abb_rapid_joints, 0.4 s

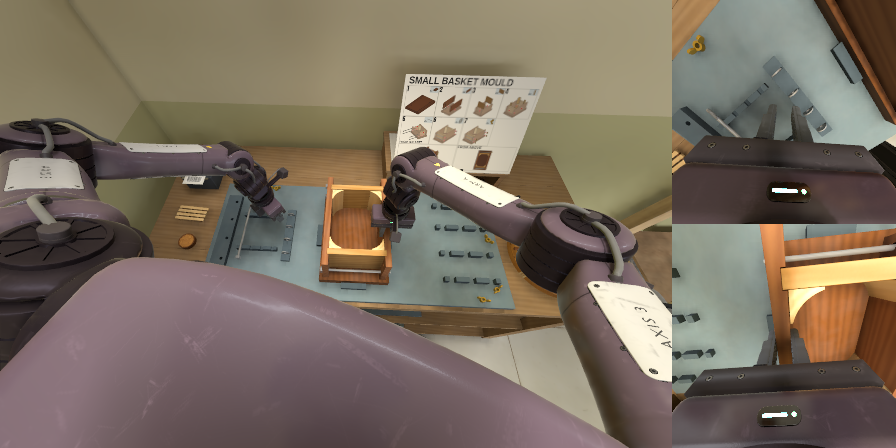R joints 71 -3 -103 52 -69 -8 124, 499 39 141, -1 0 -100, -37 93 0, 18. L joints 55 69 -93 91 -45 -11 -98, 430 385 110, 15 -6 -99, -40 -92 0, 21. Torso joints 930. Base. Head 25 60. Camera 117 31 823, 44 20 -87, 42 -91 0
T_ROB_R: MoveAbsJ [70.9,-3.5,-102.7,51.9,-69.2,-7.9,124.1], vmax, fine, tool0;
T_ROB_R: g_MoveTo 17.8;
T_ROB_L: MoveAbsJ [55.0,69.4,-92.6,90.6,-44.7,-11.1,-97.8], vmax, fine, tool0;
T_ROB_L: g_MoveTo 21.0;
Set_torso [929.6];
Set_base [0.0,0.0,0.0];
Set_head [24.6,60.5];

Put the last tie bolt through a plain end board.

T_ROB_R: MoveAbsJ [70.9,-3.3,-102.6,52.0,-69.1,-7.9,124.0], vmax, fine, tool0;
T_ROB_R: g_MoveTo 0.0;
T_ROB_L: MoveAbsJ [43.0,82.6,-94.3,101.8,-29.3,-18.1,-76.1], vmax, fine, tool0;
T_ROB_L: g_MoveTo 24.0;
Set_head [24.4,60.5];
